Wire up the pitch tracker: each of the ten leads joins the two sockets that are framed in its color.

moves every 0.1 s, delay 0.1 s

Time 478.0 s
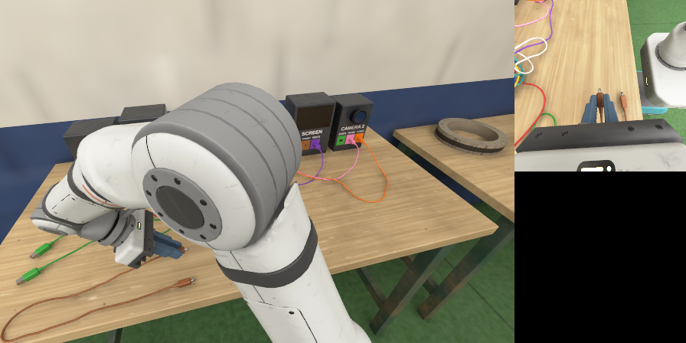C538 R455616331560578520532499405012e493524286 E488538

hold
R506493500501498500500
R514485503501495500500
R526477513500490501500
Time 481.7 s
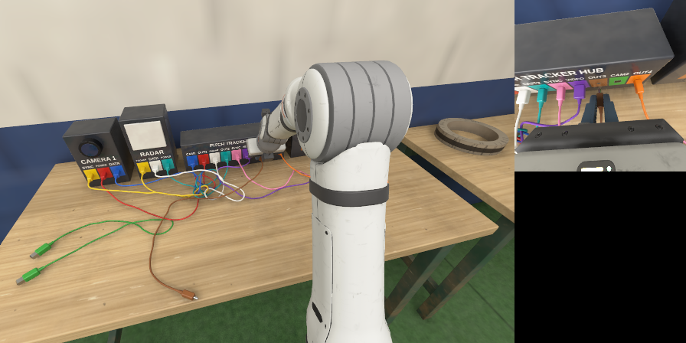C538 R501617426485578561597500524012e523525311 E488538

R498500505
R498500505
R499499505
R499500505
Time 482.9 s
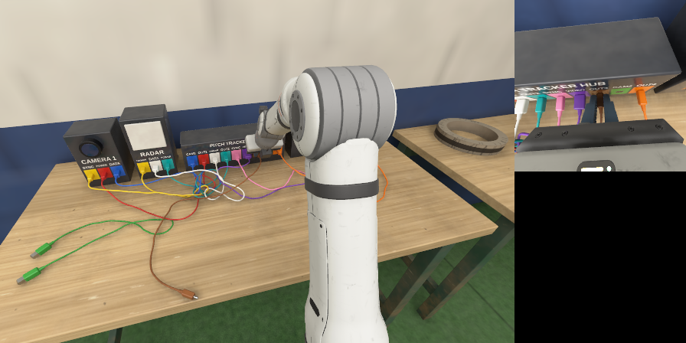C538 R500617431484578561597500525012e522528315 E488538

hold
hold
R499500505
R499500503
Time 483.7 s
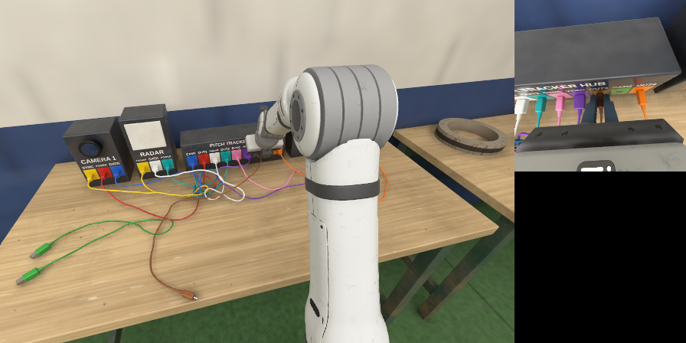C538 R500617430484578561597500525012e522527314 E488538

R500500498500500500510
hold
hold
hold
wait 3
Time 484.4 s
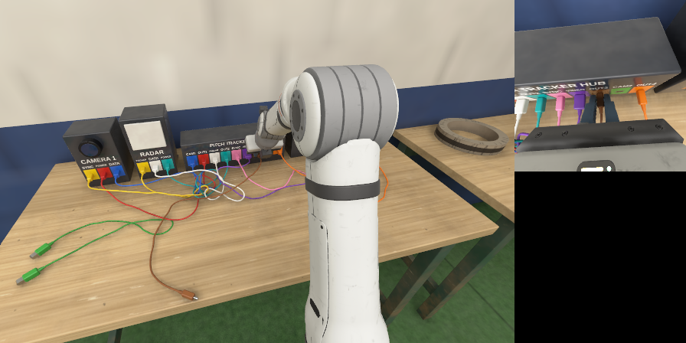C538 R500617430484578561597500525022e522527314 E488538

hold
R500498500
R501491494
R502483485500501500500
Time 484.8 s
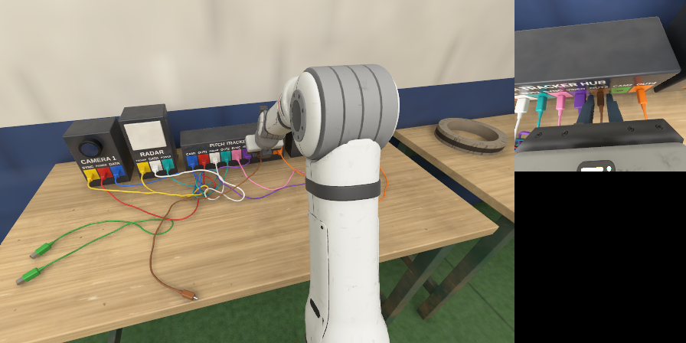C538 R500616429484578560597500525022e522526312 E488538

R501481467500507500500
R498484452500513500508
R495490449499516500500
R495496454499516500500
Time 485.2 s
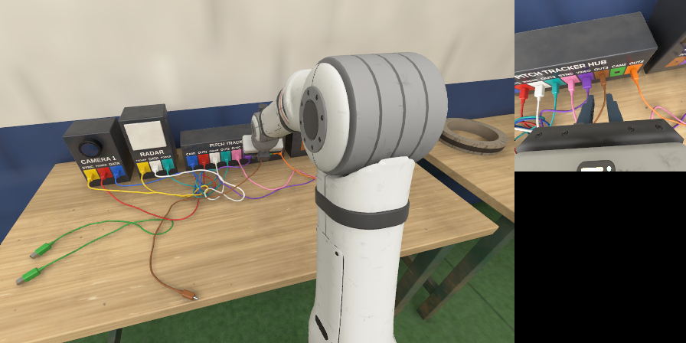C538 R500609412494578562600500509029e522520296 E488538

R494500457499517500500
R491500453499521500500
R489500450500524500500
R486500448500527500500
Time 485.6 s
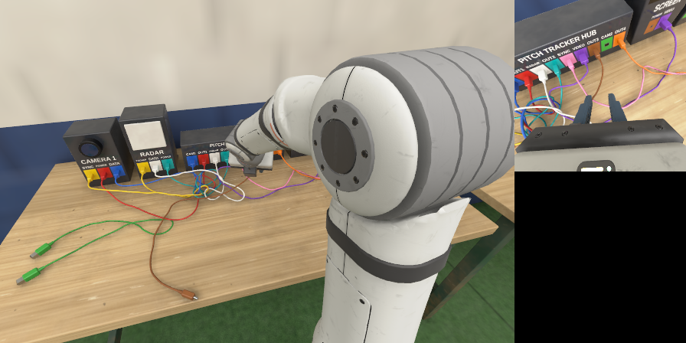C538 R496609392513578561598500479030e523517283 E488538

R484500446499531500500
R482501445499533500500
R482501445499533500500
R482500445499532500500
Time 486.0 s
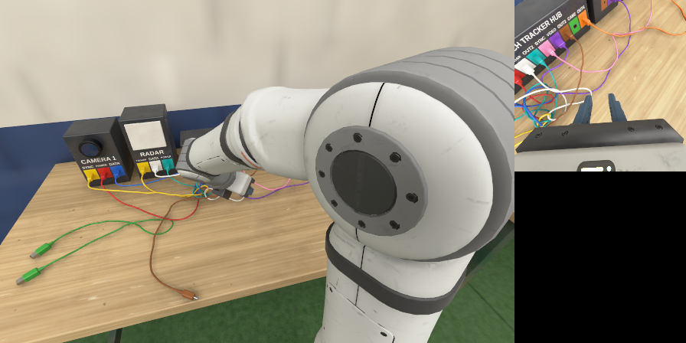C538 R489609369539578550578500438030e520517279 E488538

R482500445499533500500
R481501444499533500500
R480501443499533500500
R480502440499533500500
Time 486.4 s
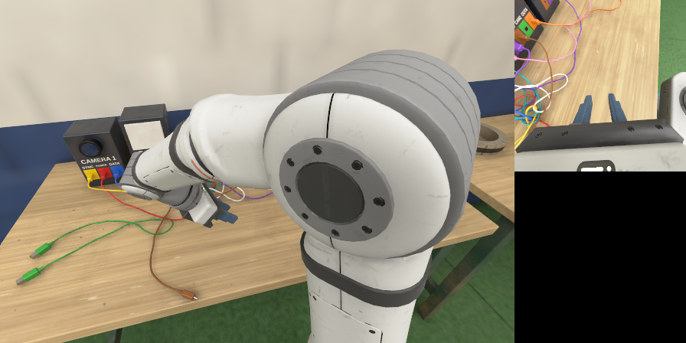C538 R481608345557578527542501409030e513518281 E488538

R479501438499532500500
R477502439498530500500
R475504441498527500500
R473510453498522500500
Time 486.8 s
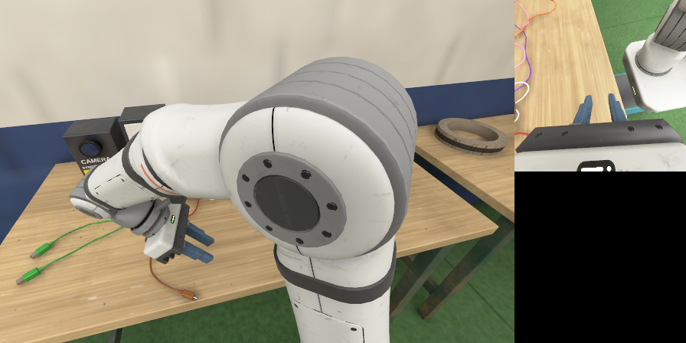C538 R472609320563578501500501400030e507519281 E488538

R472518470499517500500
R478522486499511501500
R488520495498505501500
R496512498
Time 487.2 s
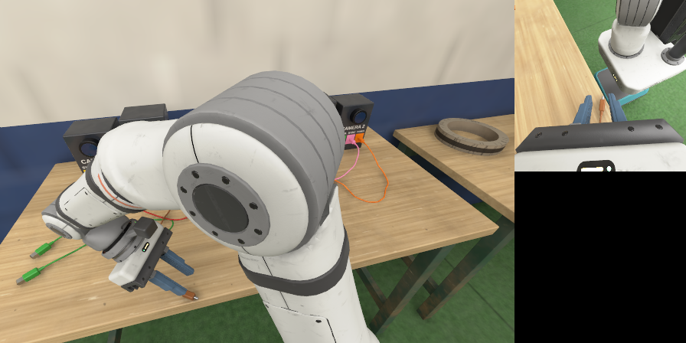C538 R463617312562578490484501401030e498522284 E488538

R499505499
hold
R500500500
hold
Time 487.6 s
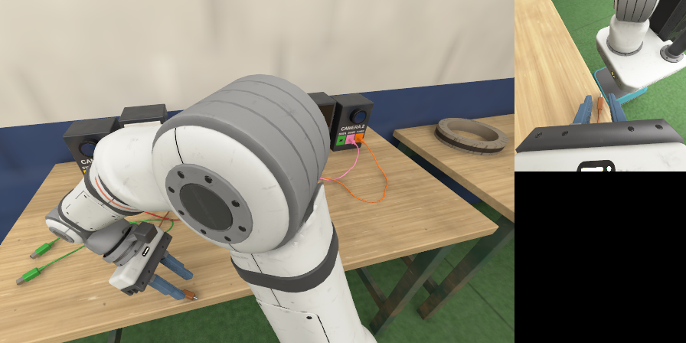C538 R463618311562578490484500401030e497523284 E488538

hold
R500501500
R500505500
R500509501
R500514501
R500517501
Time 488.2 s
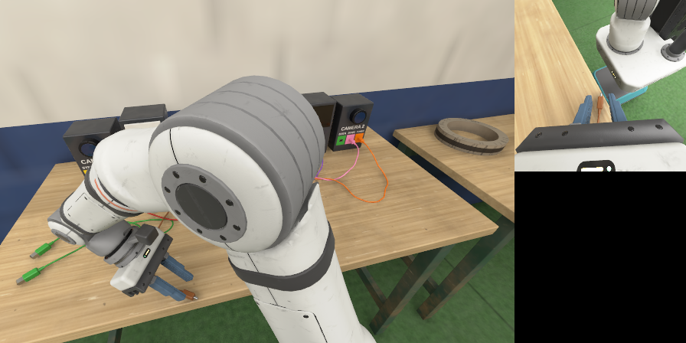C538 R463622312562578489484500401030e495523285 E488538

R500516500501500500500
R501513500
R501509500
R500506500
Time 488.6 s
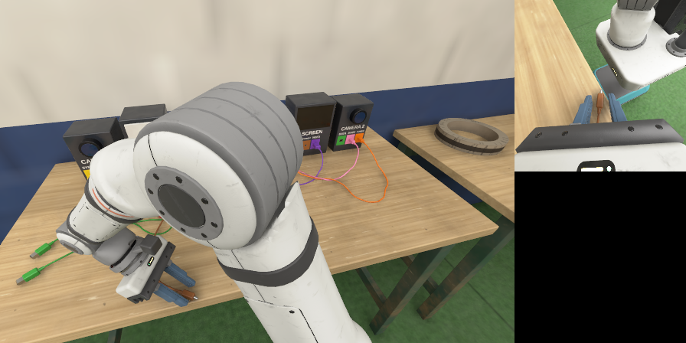C538 R463628312562578490484500401030e492525287 E488538

hold
R499503500500500500470
hold
hold
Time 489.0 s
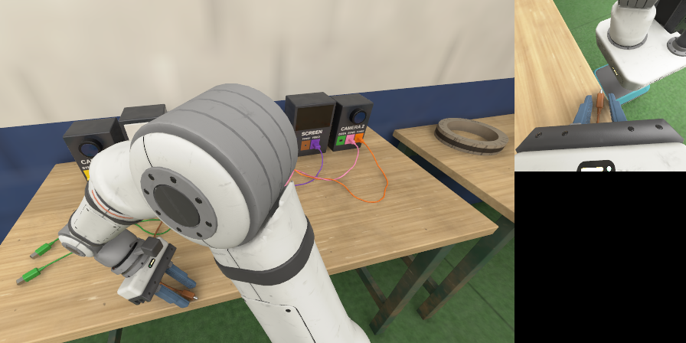C538 R463628312563577490484500401029e492525287 E488538

hold
hold
hold
R501501501
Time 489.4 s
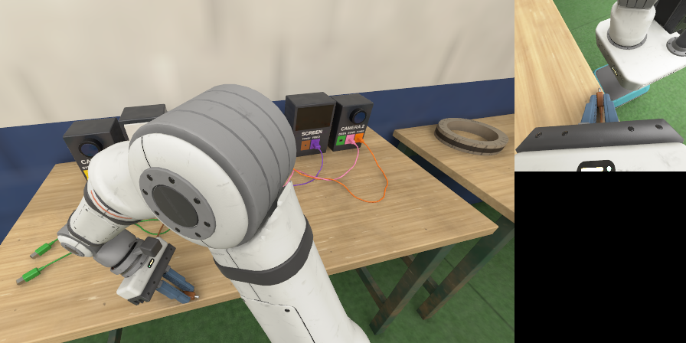C538 R463628312563577490484500401012e492525287 E488538

R501496501
R500488501
R500478500
R500475499
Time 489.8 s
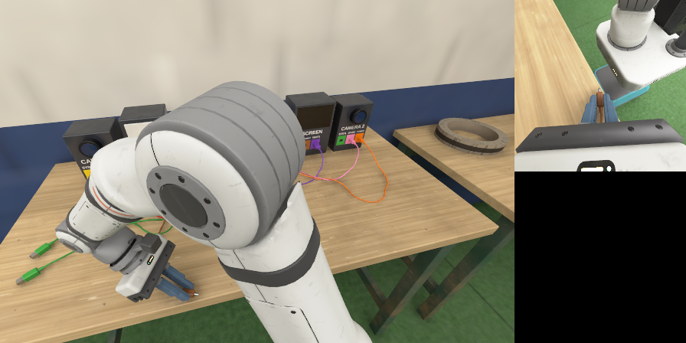C538 R463622312562578490484500401012e495524285 E488538

R500478500
R499486500
R500494500
hold
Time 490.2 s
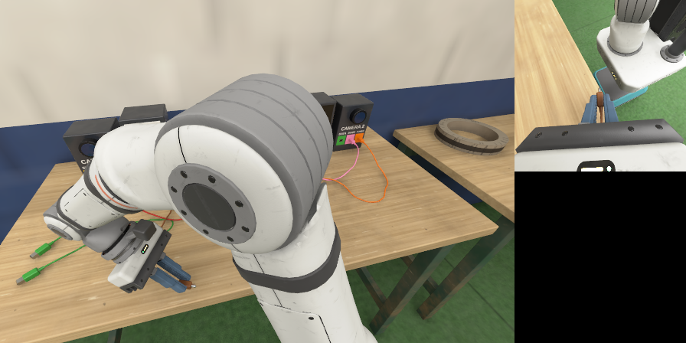C538 R463617312562578490484500401012e498522284 E488538

hold
hold
R503496504500499500500
R506492509500497500500
R510487515500495500500
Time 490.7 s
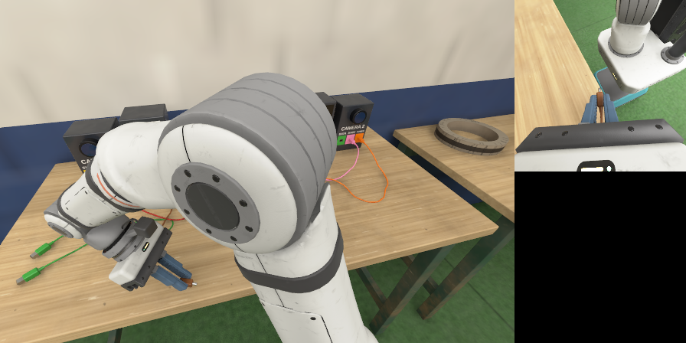C538 R464615314562578491486500401012e499522284 E488538

R514484520500493500500
R517483524500492500500
R518485526500490500500
R519488528500489500500
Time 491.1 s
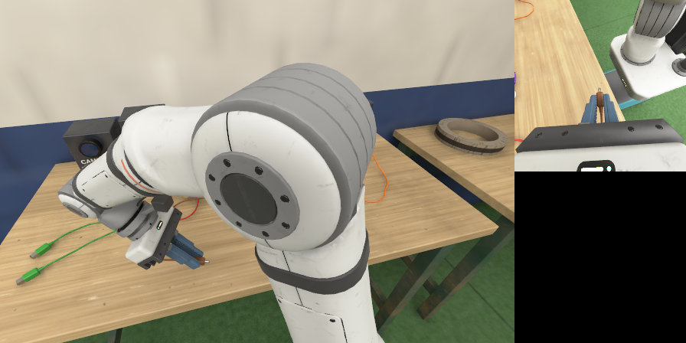C538 R471608323563578498497500400012e505520283 E488538

R520491528500488499500
R520493529501488499500
R519496529501487500500
R520498529500487500500
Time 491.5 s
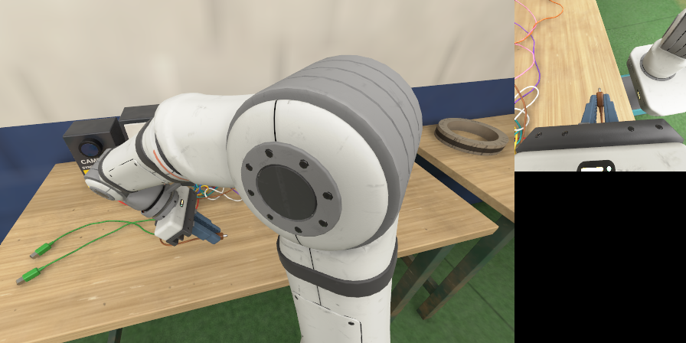C538 R480605336562578510515500401012e511519282 E488538

R520499529500486500500
R520499529500486500500
R520499528501485500500
R520500529501485500500
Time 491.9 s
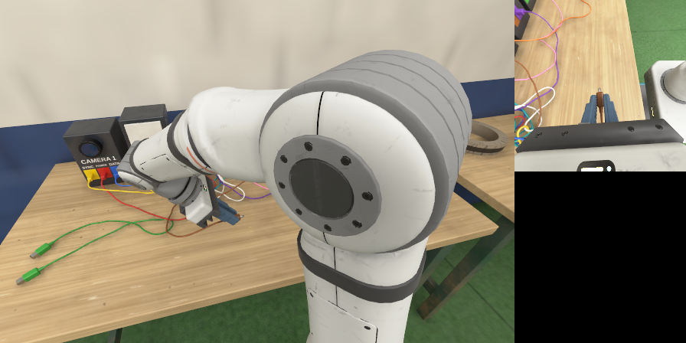C538 R489605350558578524538500407012e516518281 E488538

R520500529500484500500
R520500529500484500500
R519499528501484500500
R519500528501484500500
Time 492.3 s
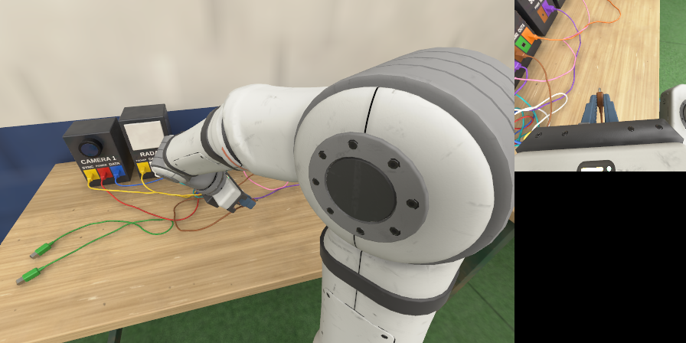C538 R497605361553577535556500417012e521517278 E488538

R520500529500484500500
R520500529500483500500
R520499529501483500500
R520499529501484500500
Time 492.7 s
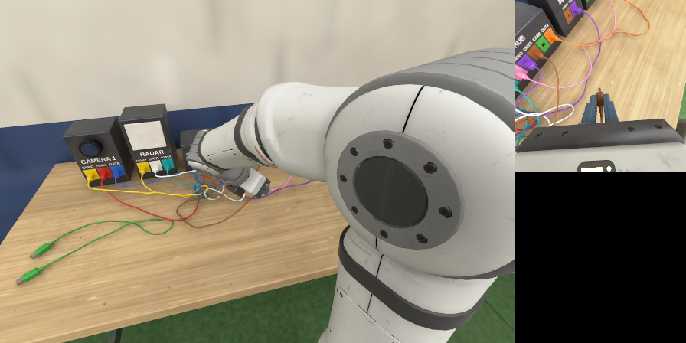C538 R506605373542577547574500433012e524517276 E488538

R520500529500484500500
R519500529500484500500
R519499529501484500500
R520499529501484501500
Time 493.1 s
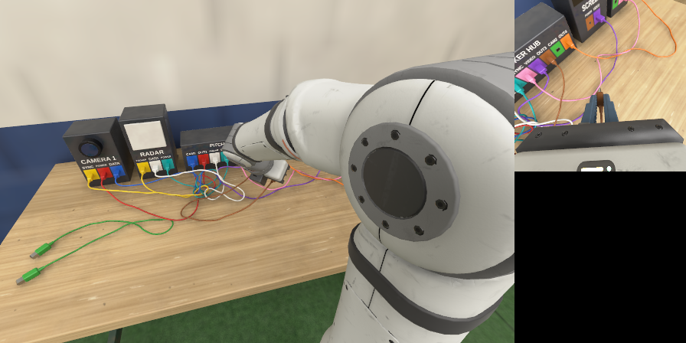C538 R514605386530577556588500453012e526517277 E488538

R520500529501484501500
R520500528501485500500
R519499528500486499500
R519499528500486500500
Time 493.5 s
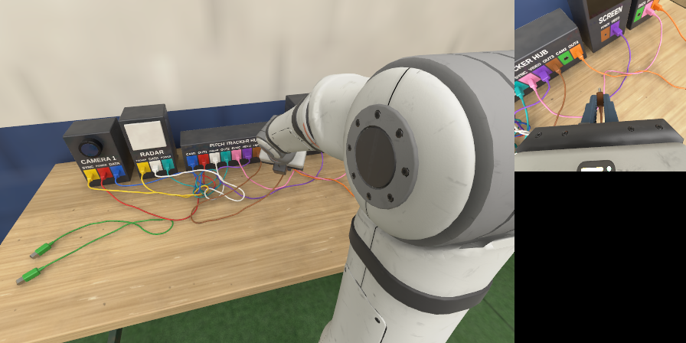C538 R524605400515578561597500476012e527517281 E488538

R520499529501486500500
R521499529501486499500
R521499529501487499500
R521500528501488499500
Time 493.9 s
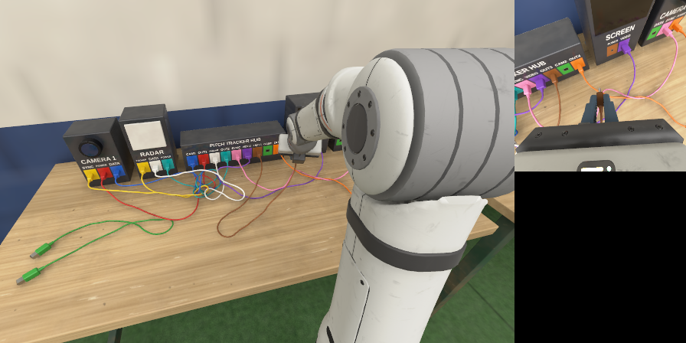C538 R531605411504577563600500494012e529518290 E488538

R521501528500488499500
R520502528500489500500
R519503528500489500500
R519505527500490500500
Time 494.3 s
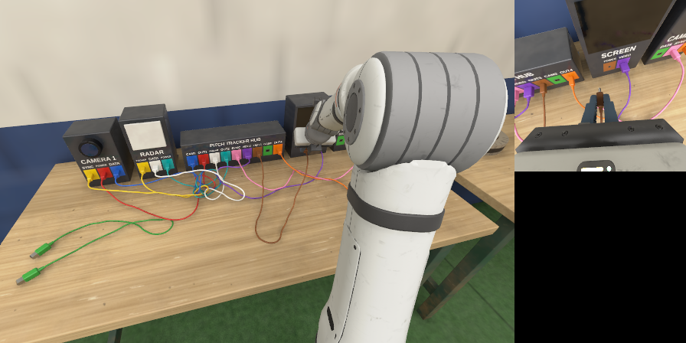C538 R540606423493577563599500511012e533522302 E488538

R518508527500491500500
R514513524501492499500
R509517520501493499500
R503518514
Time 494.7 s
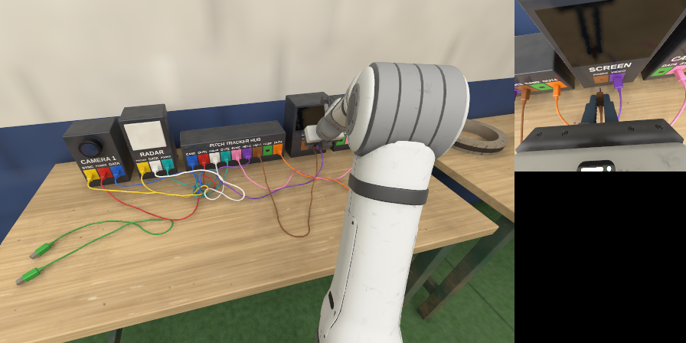C538 R546611433486577562597500523012e538527314 E488538

R500517509500499500500
R498512506
R499507505
R499503503
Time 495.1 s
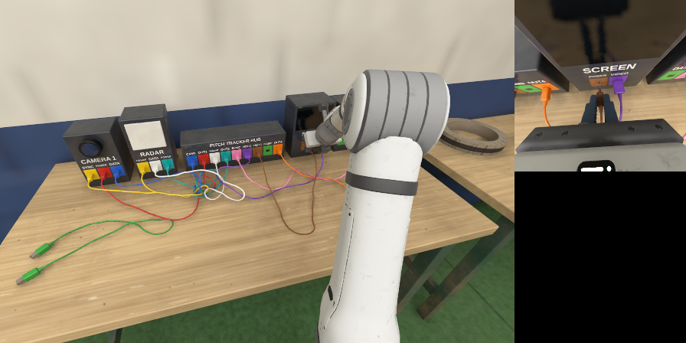C538 R546617437485577562597500524012e539530319 E488538

hold
hold
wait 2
R500500502500499500500
R499500504499499501500
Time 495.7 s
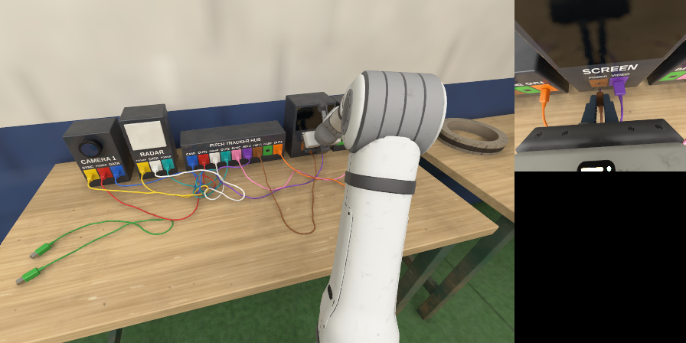C538 R546617437485577562597500524012e539530319 E488538

R499500505
R499499505
R498499504
R498500504
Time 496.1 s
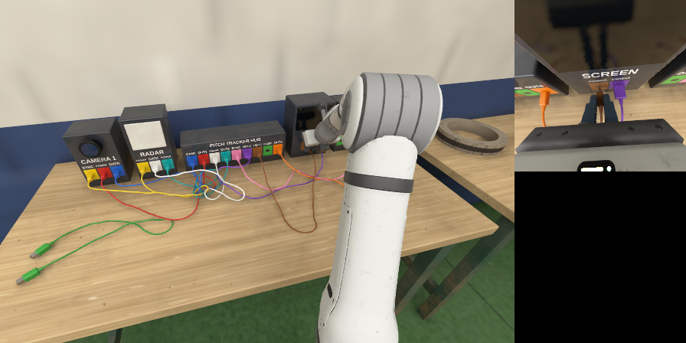C538 R545617439484577561597501525012e539531321 E488538

R499500505
R499500506501499500500
R498500507
R498500508
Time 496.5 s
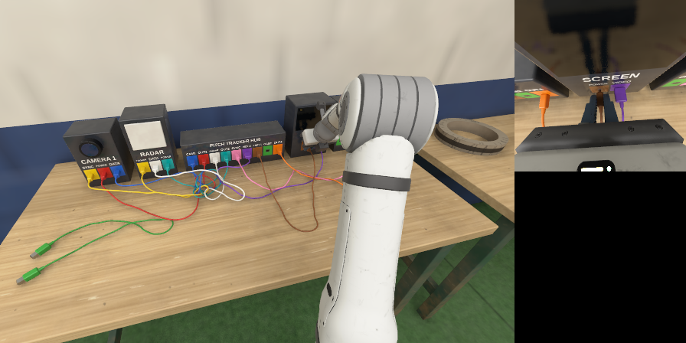C538 R545617440483577561597501525012e539532322 E488538

R497501510
R497501511502501500500
hold
hold
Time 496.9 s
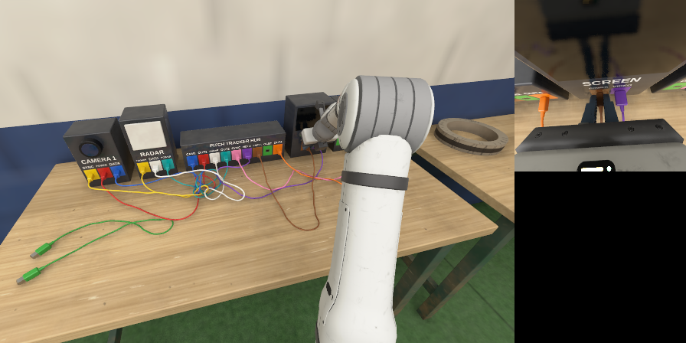C538 R544617442484578561597500525012e539533324 E488538

R498501505
R499500503
R499500501501500500500
R500500500
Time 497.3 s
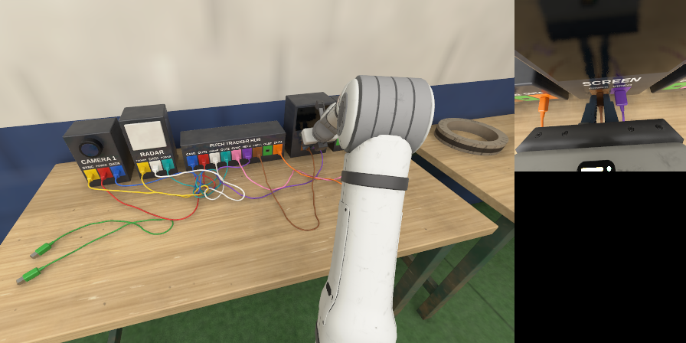C538 R545617441484577561597500525012e539532323 E488538

hold
hold
hold
R500500499500500500510
hold
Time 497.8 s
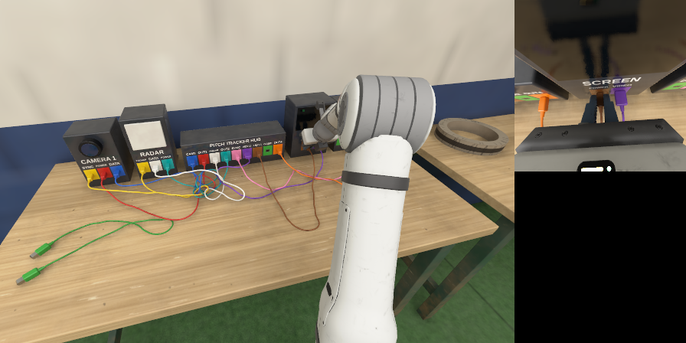C538 R545617441484577562597500525012e539532322 E488538

hold
hold
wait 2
R500495497
R500486492
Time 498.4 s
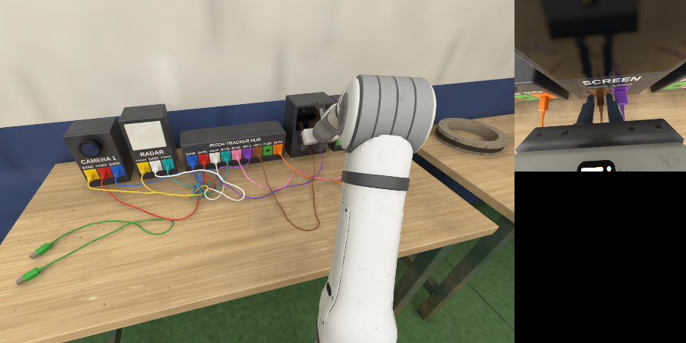C538 R545617441484577562597500525022e539532322 E488538

R491481483500498500500
R475481473500494500500
R459487467500490500506
R451493465500488500500
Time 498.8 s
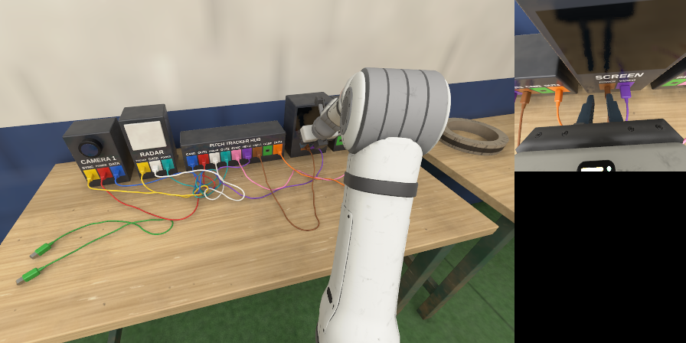C538 R537610432480577561595500531022e535526311 E488538

R448498465499486500500
R447500465499484500500
R447500465499483500500
R447500466500482500500
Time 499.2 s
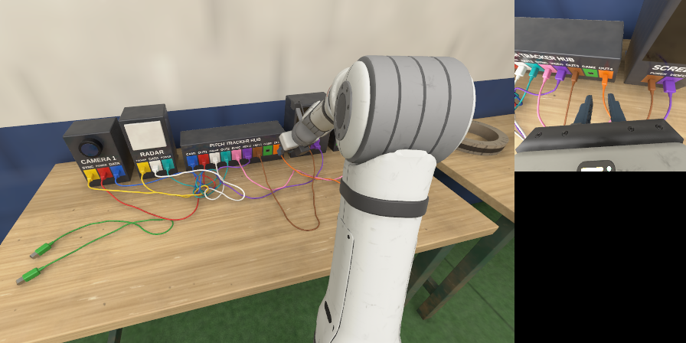C538 R512609415467577554585500553028e530521301 E488538

R447500466500481501500
R447500466499479501500
R447500466499478500500
R447500466500478500500
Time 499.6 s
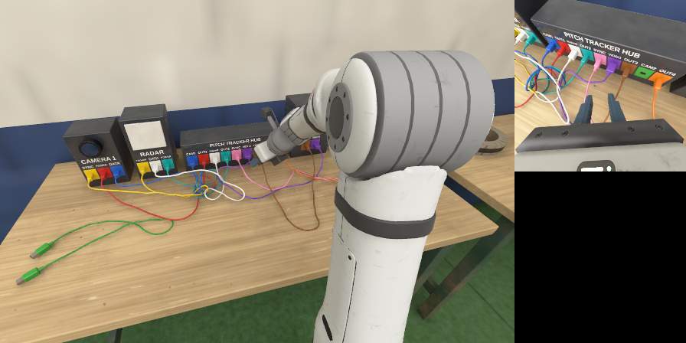C538 R489609401452578541565500576028e526520295 E488538

R447500465500478500500
R447500465499477500500
R446500466499476501500
R446499466500476501500
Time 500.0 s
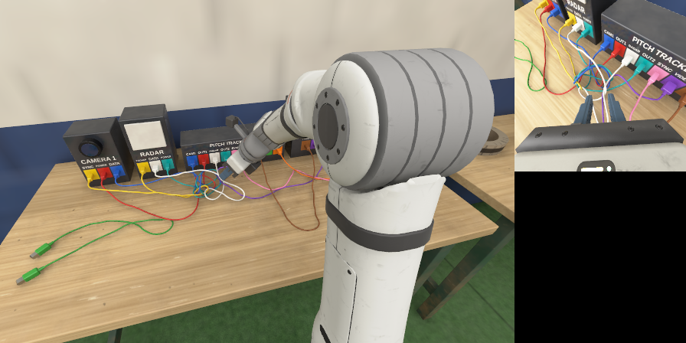C538 R470609387443578526541500591028e522519293 E488538

R447499466500477500500
R447500466500477500500
R446500466499476500500
R446500466499476500500
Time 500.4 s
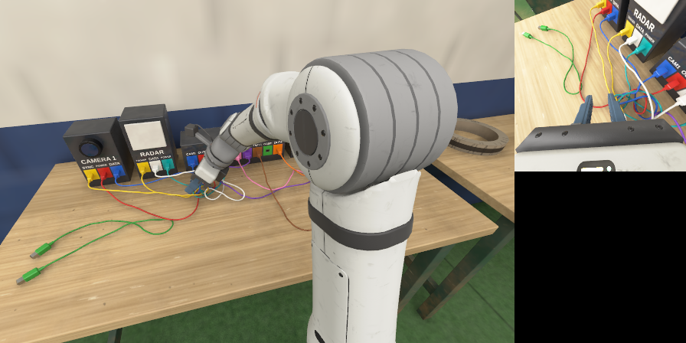C538 R447609373437578505508500600028e516520295 E488538

R446500466500477501500
R446500466500478501500
R446500466500478500500
R446500466499479500500
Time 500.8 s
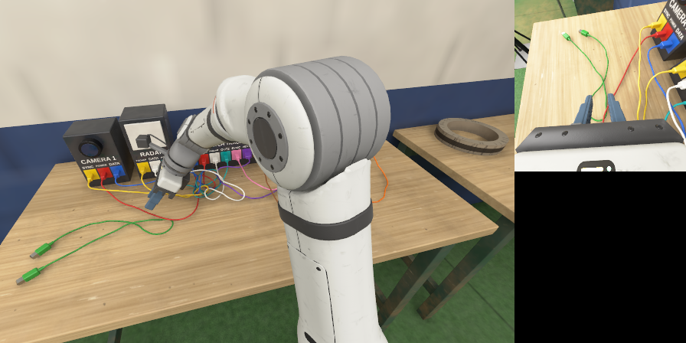C538 R424609358439578484475500597028e506524299 E488538

R446500466499480501500
R447500466500481501500
R446500466500482500500
R446501466500483500500
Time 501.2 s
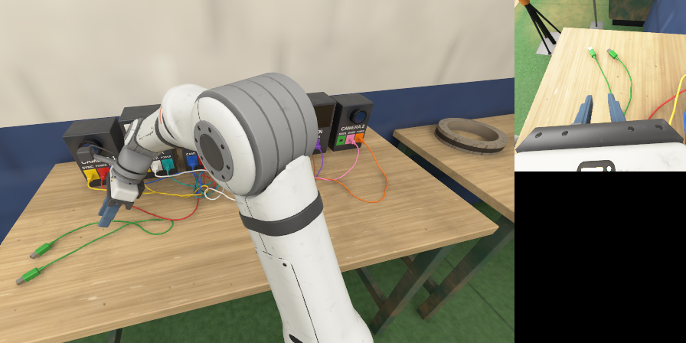C538 R401609343447578467448500585028e492529303 E488538

R447503466500485501500
R449505466500486501500
R454510470499489501500
R463516477499492500500
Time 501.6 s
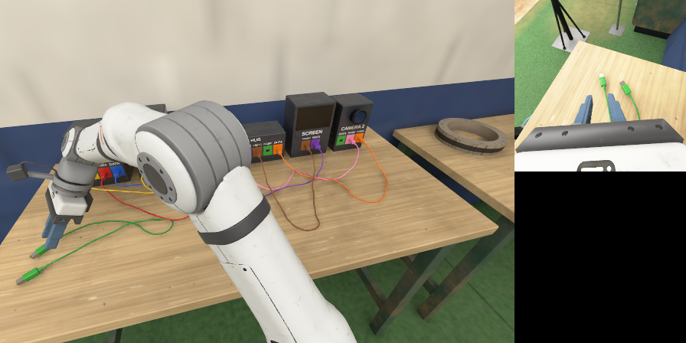C538 R379610328456578456430500571028e477538304 E488538

R476517485500494500500
R489516493
R497512498
hold
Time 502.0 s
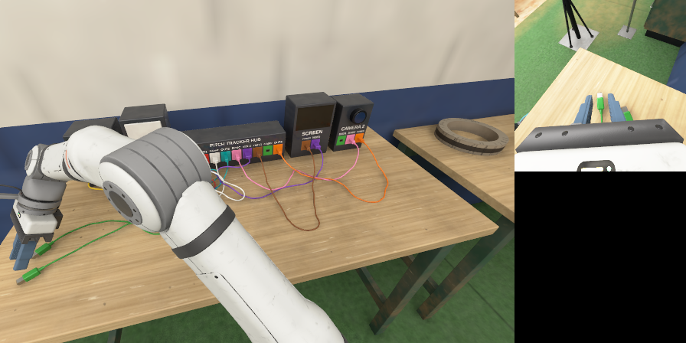C538 R370618323459578453425501566028e470544305 E488538

R500501500
hold
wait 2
R501504500
R501509500
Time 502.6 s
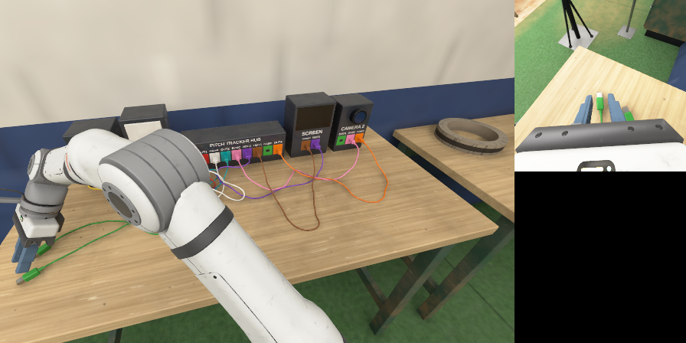C538 R370619323459578453425500566028e470544305 E488538

R501515499500499501500
R501518499
R501517499
R501513500
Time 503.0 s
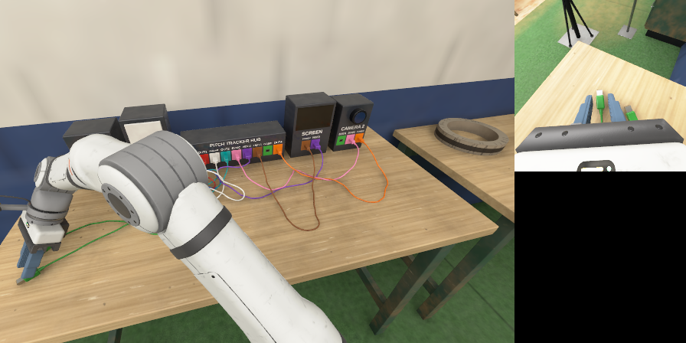C538 R371625322458578453425500566028e469545306 E488538

R500508500
R500505500
hold
hold
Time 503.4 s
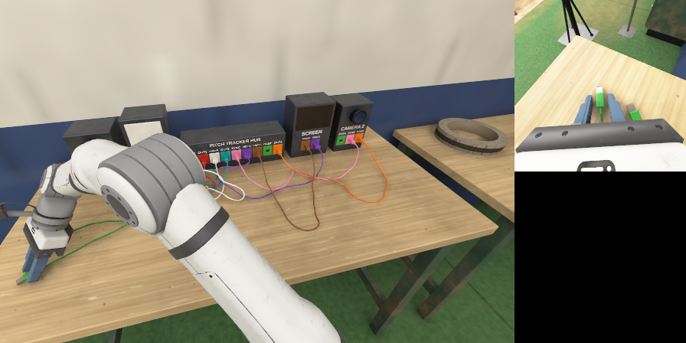C538 R371628322458577452425500566028e468546307 E488538

R500503500500500500472
hold
hold
hold
hold
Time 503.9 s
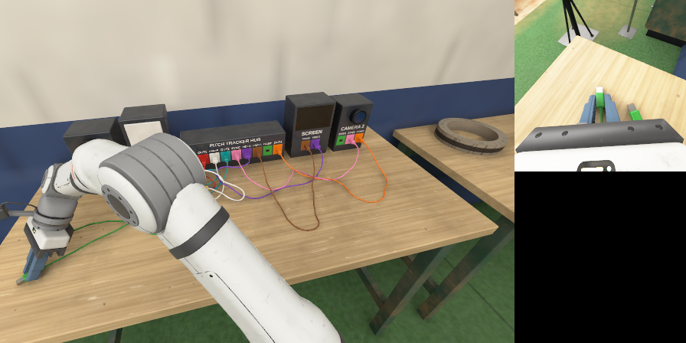C538 R371628322458577452424500566015e468546307 E488538

hold
R499501500
R499497500
R499489500
R499478499
R500474500
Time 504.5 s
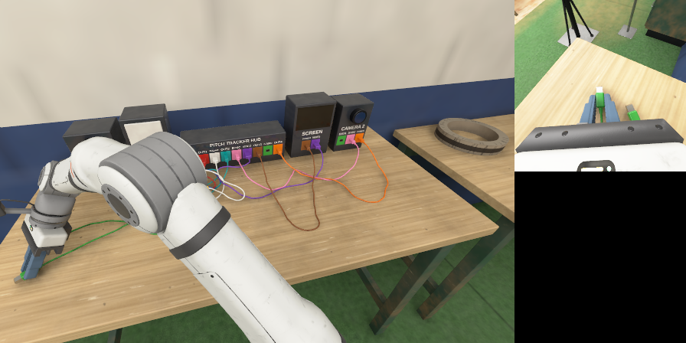C538 R371623322458577453425499566015e469544306 E488538

R500478500
R500485500
hold
hold
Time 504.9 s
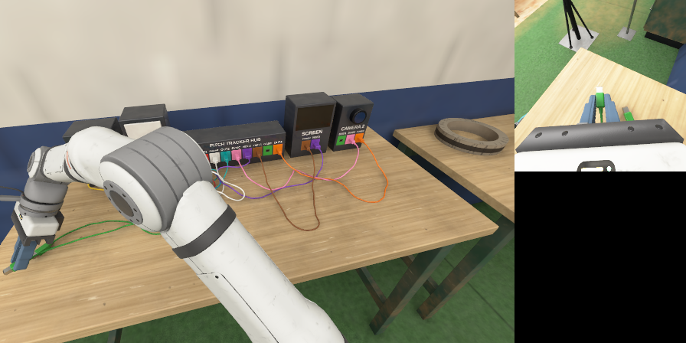C538 R371616322458578453425500566015e471543305 E488538

hold
R506494505500502500500
R515487511500504500500
R527480519500508500500
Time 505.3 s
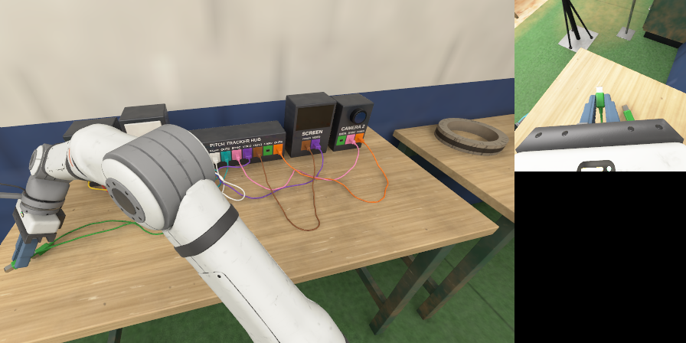C538 R375613325456577454427499569015e474541304 E488538

R537477526500512500500
R545479531500515499500
R548485534500517499500
R549493535500519499500
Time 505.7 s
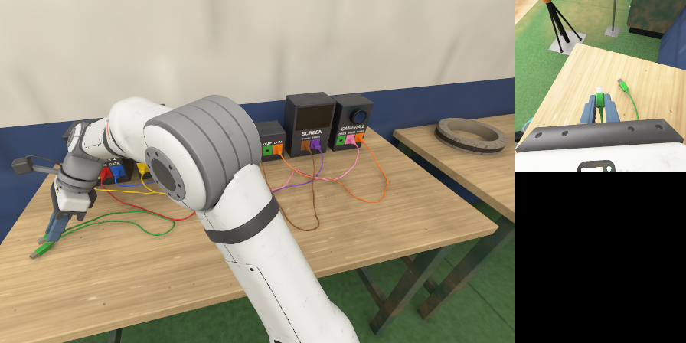C538 R394605339447577465446500584015e489531302 E488538

R551497536500521500500
R551499536500523500500
R550500536500524499500
R550500535501524499500
